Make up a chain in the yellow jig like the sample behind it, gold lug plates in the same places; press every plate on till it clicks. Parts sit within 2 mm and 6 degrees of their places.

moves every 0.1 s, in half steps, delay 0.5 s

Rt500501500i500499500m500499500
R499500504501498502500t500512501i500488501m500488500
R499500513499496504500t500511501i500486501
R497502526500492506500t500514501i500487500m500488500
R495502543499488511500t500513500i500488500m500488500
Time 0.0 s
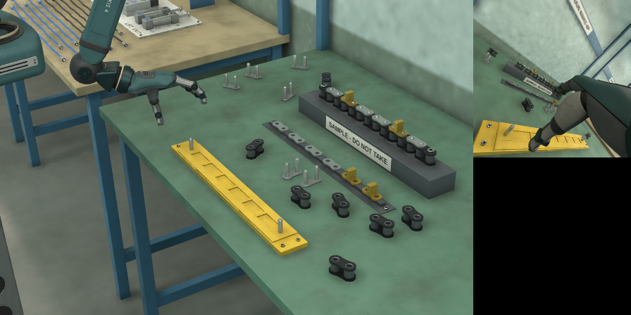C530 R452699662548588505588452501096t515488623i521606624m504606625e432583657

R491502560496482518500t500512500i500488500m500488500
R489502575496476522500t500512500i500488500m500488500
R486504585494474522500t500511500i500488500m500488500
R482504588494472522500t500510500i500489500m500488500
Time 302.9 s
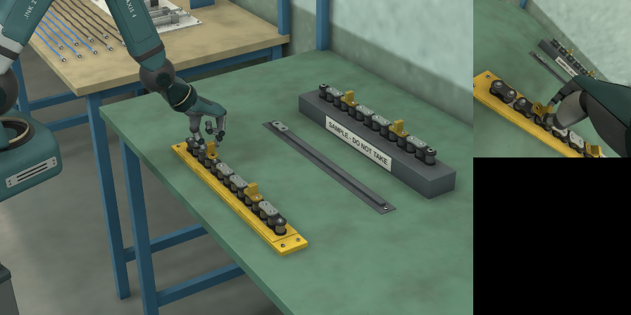C530 R469714644498600499590502544007t515532624i515562625m507545563e415580614

R499506502
hold
hold
hold
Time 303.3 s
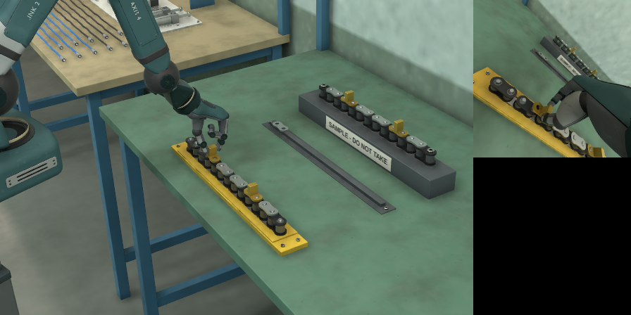C530 R470715645498600499590503544007t515532624i515562625m507545563e416581614

R498502501
R498504501t501506499i501495499
R500502500t500502500i500498500
R500498500t500499500i500501500
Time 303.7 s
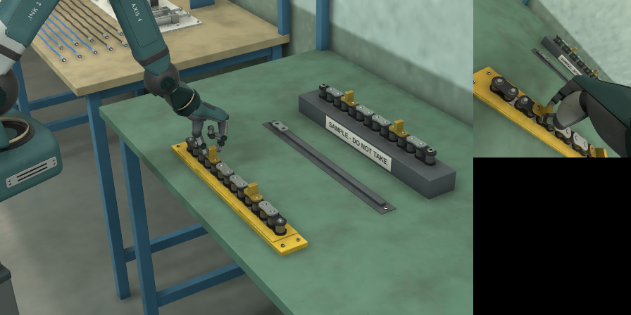C530 R470716645498600499590503544007t515532624i515562625m507545563e417581615

Rt500497500i500503500
R500496500t500501500i500499500
R500488500t500499500i500501500
R501478502t500493500i500506500m500500502
R506464509500498500500t500492500m500499507
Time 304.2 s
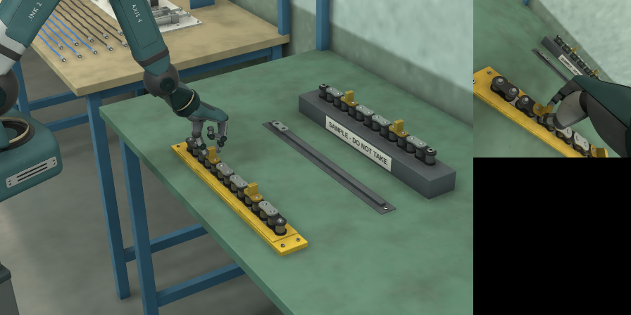C530 R470717645498600499590503544008t515531625i515563625m507545563e417582615

R515458517t500494500m500500507
R531472537502498499500t500498500m499500506
R546494556502496499500m499500505
R561514573502496501500m500500502
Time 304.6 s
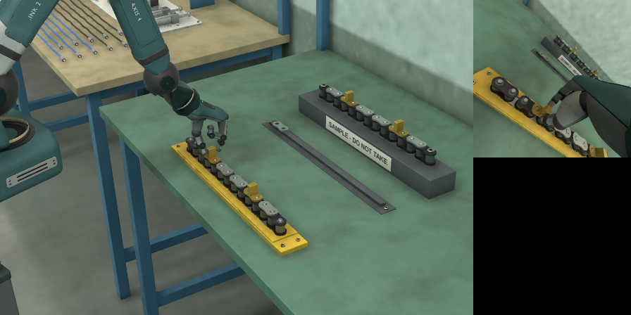C530 R470716645498600499590503544010t515530625i515564626m507545563e416581615

R568524581502496501500m500500502
R568528583504496499500m500500502
R569530585504496499500
R569530585504498499500
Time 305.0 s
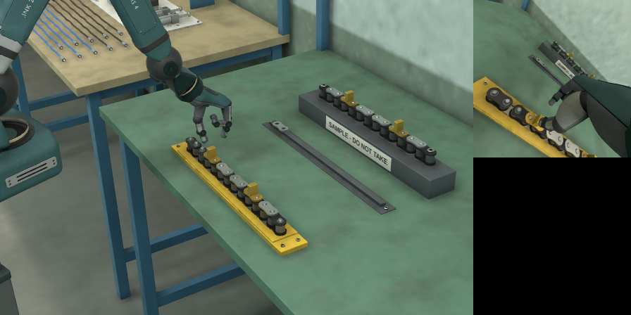C530 R474709650498600500589502546020t515522625i515570625m506544570e414579615

R569530585504498499500
R568530583506498498500
R565530580
R557530572504500499500
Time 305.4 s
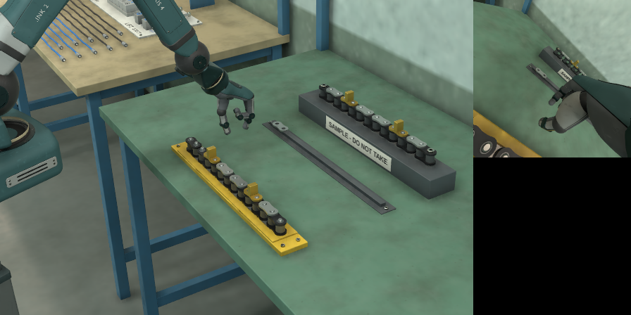C530 R486713664497600501588502548020t515522625i515571625m506544573e421587622

R547528558504500499500
R533522539
R521514523
R509506510
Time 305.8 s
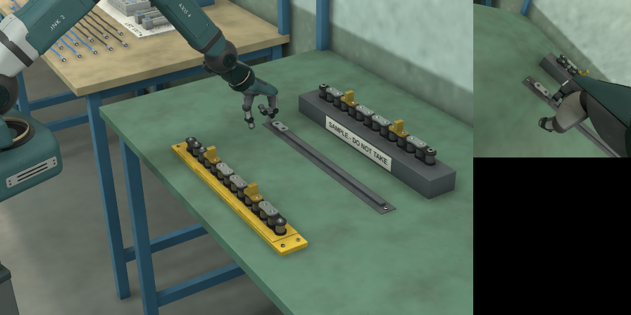C530 R502720684497600503587501550020t515522625i515571625m506544574e431605632

R501502504
hold
hold
R500508500
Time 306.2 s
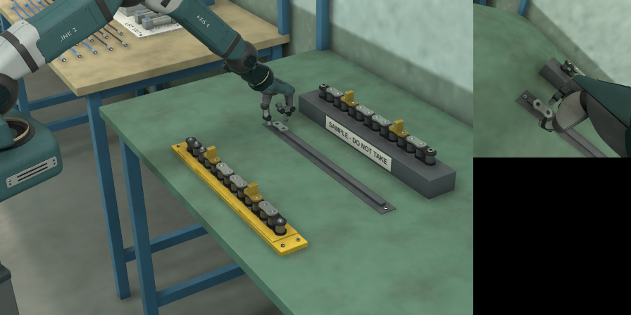C530 R510725694496600504587501550020t515522625i515571625m506544574e434615636

R500514500t500506500i500495500
R500520500
R502518499t500506500i500495500
Rt500506500i500495500
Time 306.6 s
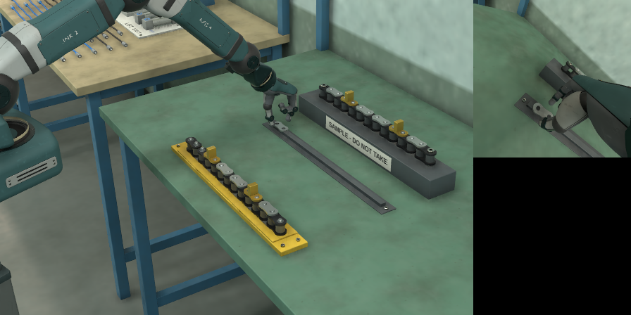C530 R511725695497600505587500550020t515522625i515571625m506544574e434617636

R500504500t500505500i500495500
Rt500502499i500498499
Rt501506498i501494498m500500499
Rt501508497i501492497m500500497
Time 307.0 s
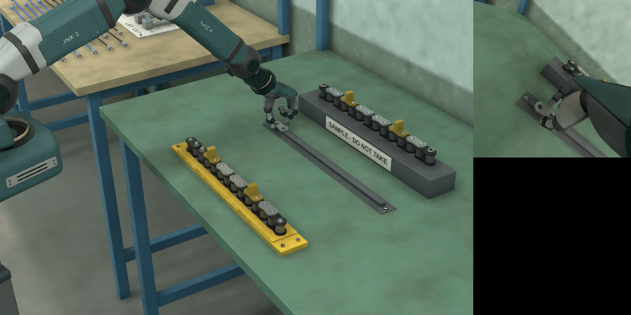C530 R511729695497600505587500550013t515527625i516567626m506544574e435619637

R500500500
R500496500i501492498m500500497
R500490500m500500497
R500478500m500500497
R500468500
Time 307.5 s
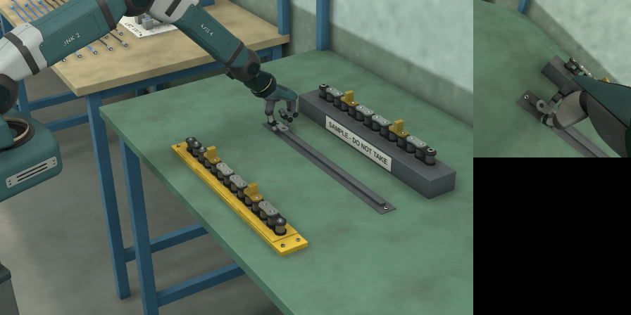C530 R512730695497600505587500550010t515530625i516565625m506544573e435619637

R500476500m500500497
hold
R500500500
Rm500500497
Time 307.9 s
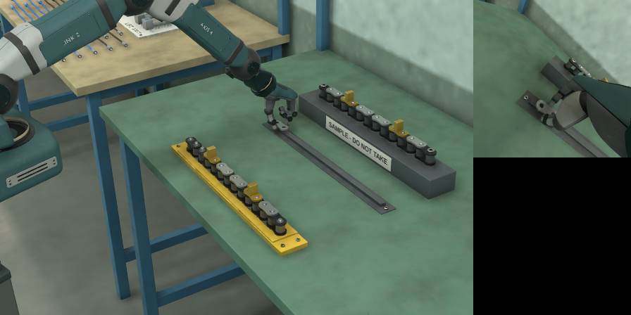C530 R511728695497600505587500550009t515530624i516564625m506544569e435619637

R498498499
R493494496
R485492490m500501498
R471488479
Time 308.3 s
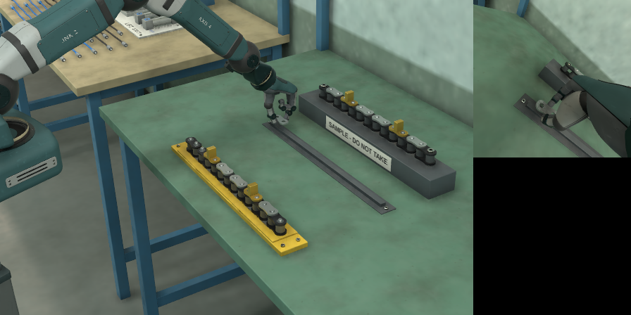C530 R512725695497600505587500550010t515530624i516564625m506544566e434616636

R456486466
R438482457
R426482448
R418482441
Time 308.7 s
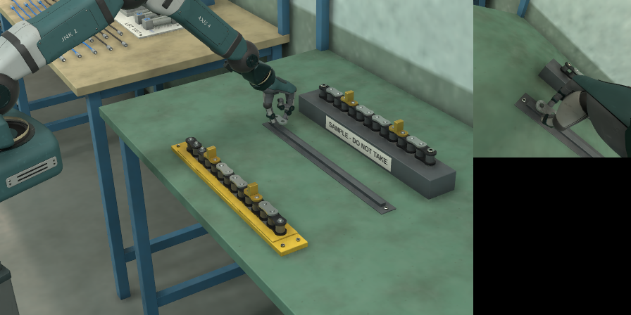C530 R510724694497600505587500550010t515530624i516564625m506544563e433614636

R415482440
R415482440498498501500
R415482440
R415482440
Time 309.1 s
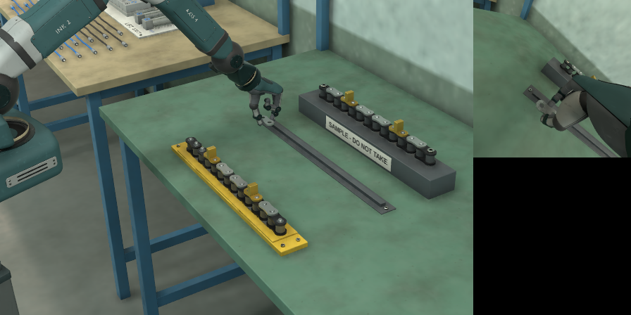C530 R498720686497600505587500550010t515530624i516564625m506545562e428602632

R418484441
R423490446
R433496452
R451504464
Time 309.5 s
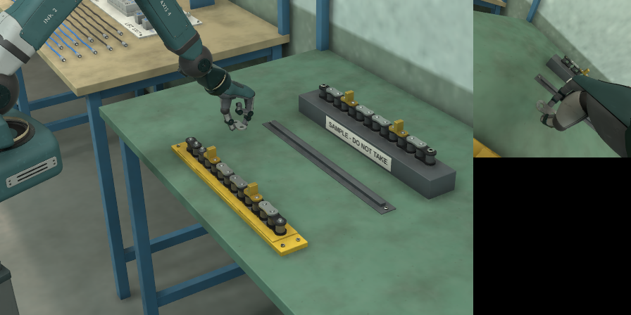C530 R481717674498600505586499551010t515530624i516564625m506545562e420590627

R467510476
R482514488
R495512497
R500510500
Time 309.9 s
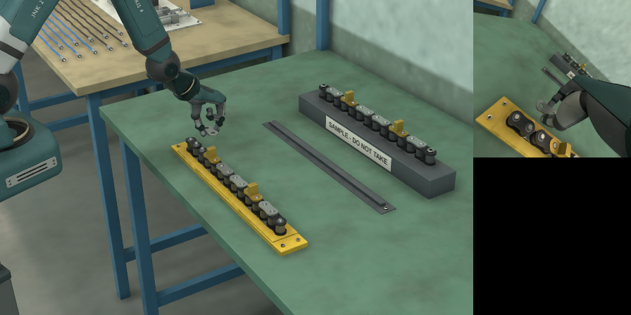C530 R465714662498600505586499551010t515530624i516564625m506545562e413582621

R500506500
R500504500
hold
hold
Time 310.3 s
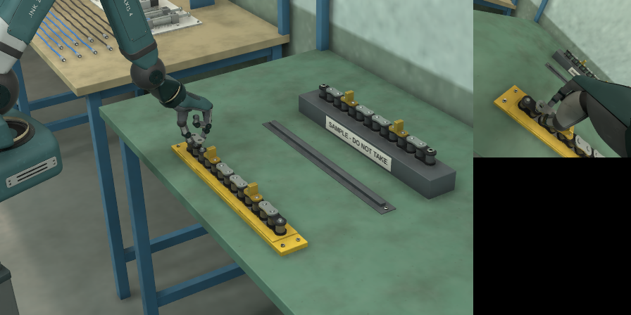C530 R460716659498600505586500551010t515530624i516564625m506545562e413581621

hold
hold
R503504497499500498500
R507508496
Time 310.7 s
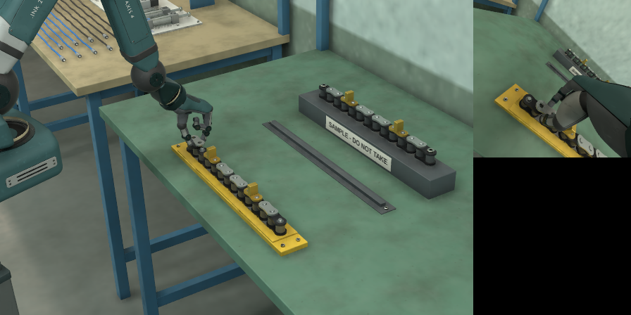C530 R460717659497600504586500551010t515530624i516564625m506545562e414582622

R508510498
R506510500
R504508499
R501508498
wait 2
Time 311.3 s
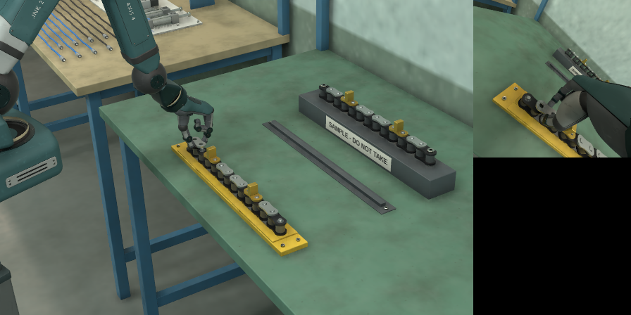C530 R461719659498600504586499551010t515530624i516564625m506545562e415583622

hold
R500502500
R500504500t500506499i500494499
R500502500t500502500i500498500
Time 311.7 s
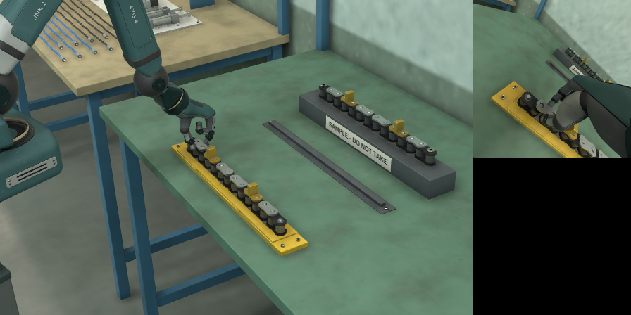C530 R462720658498600504586499550010t515530624i516564625m506545562e416584623

R500498500t500499500i500501500
R500496500t500497500i500503500
R500494500t500495500i500505500
R500486500
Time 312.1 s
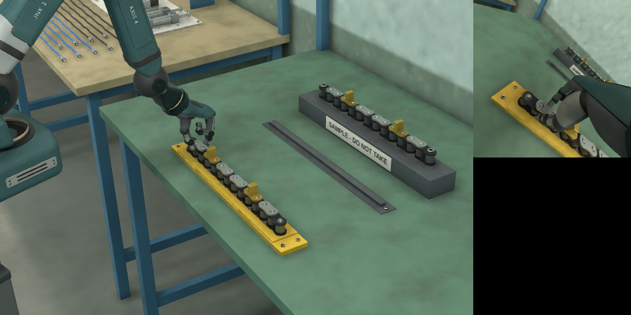C530 R462721659498600504586499551010t515530624i515564625m506545562e417585623

R500474500t500497500m500499504
R500452500498498499500t500498500m500498507
R500438500498496499500i500501500m500498508
R498444501498496499500m500500506
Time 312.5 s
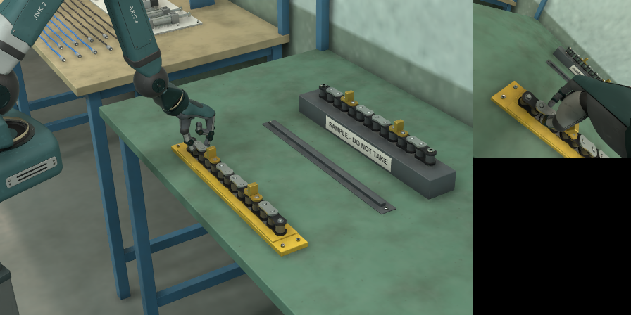C530 R462720659498600504586499551015t515526624i515567626m506545562e416584623

R498462501498496501500m500500502
R500480500m500500502
Rm500500502
hold
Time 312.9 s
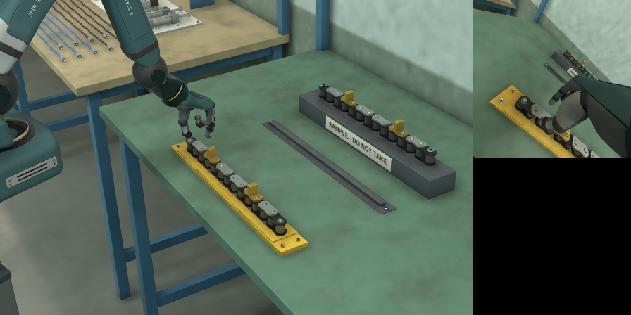C530 R462711659499600503586499552018t515523624i515570626m506543569e410578619

R500500500500500500500m500501502
hold
Rt515506500i500511500m500499505
Rt539524493i500533496m498508529
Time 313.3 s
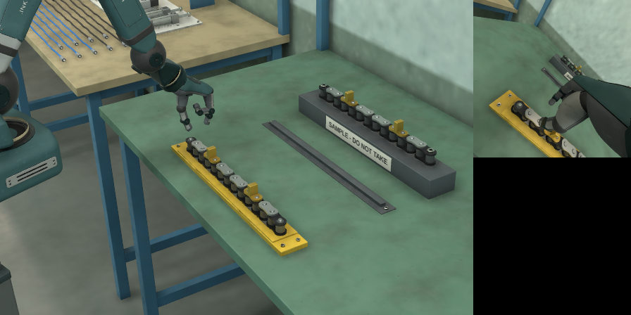C530 R462706659499600502585500553019t515523624i515571626m506543572e406575616

Rt550544477i507558483m496550551
Rt536559462i508557474m498596532
Rt503560455i508534479m500595501
Rt486541469i506514488m502557481
Rt489517487i504506494
Rt495502500i499494507m500500499
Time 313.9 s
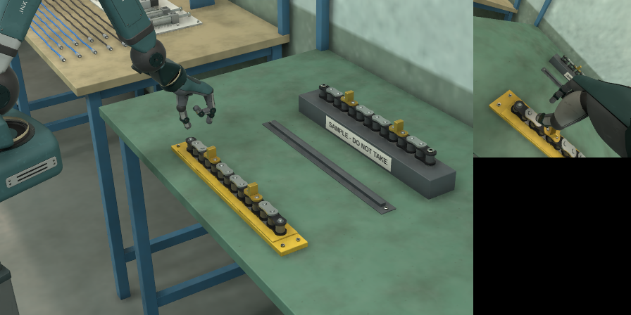C530 R462706659499600502585500553019t532530624i515584626m506542583e406575616

Rt498486510i492463525m499464516
Rt489472513i490430528m500415504
Rt478459508i495421515m502408469
Rt470457496i499447502m503439450
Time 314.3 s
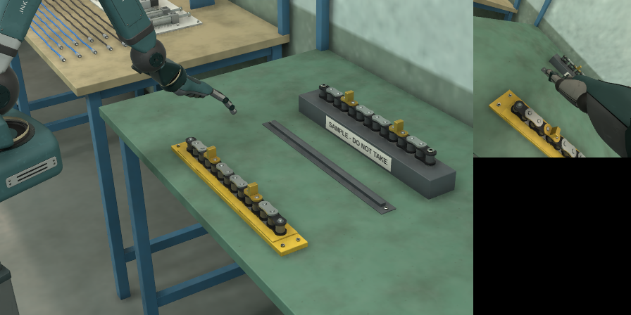C530 R462706659499600502585500553029t563598578i524639602m504644612e406575616

Rt477469493i501475497
Ri500494499
Rm500499496
R500502500t496497498i500498499
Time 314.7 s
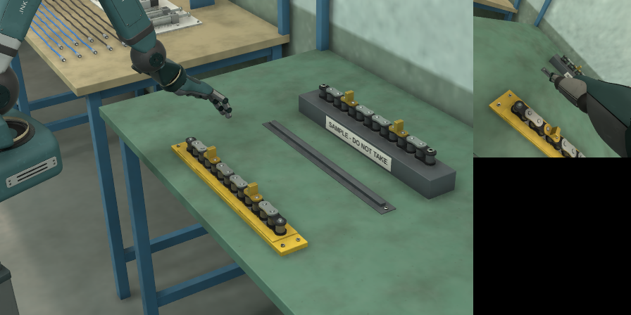C530 R462706659499600502585500553000t550583588i516591628m503582622e406575616

R500508500i501495499
R502516501498498501500
R502530501498496499500i501496499
R500538500498496499500i500499500
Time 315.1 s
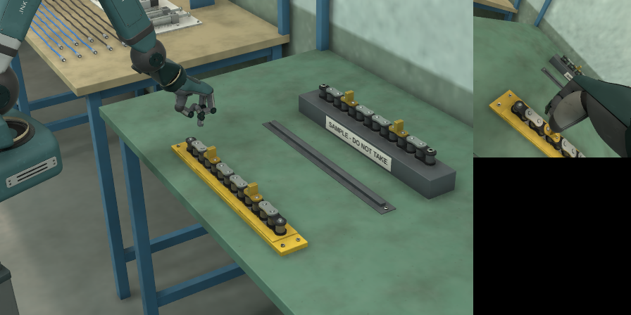C530 R462706659499600502585500553000t524547582i517553626m506544575e406575616

R500534500498496499500
R500522500
R500510500
R500504500
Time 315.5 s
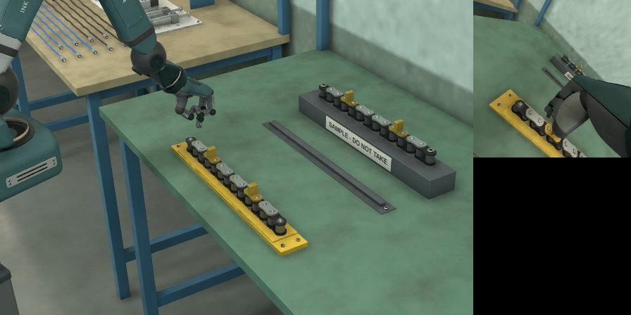C530 R462708659499600501584500554000t521544580i517549625m506543575e409577618

hold
R500500500
R500502500
R500514500
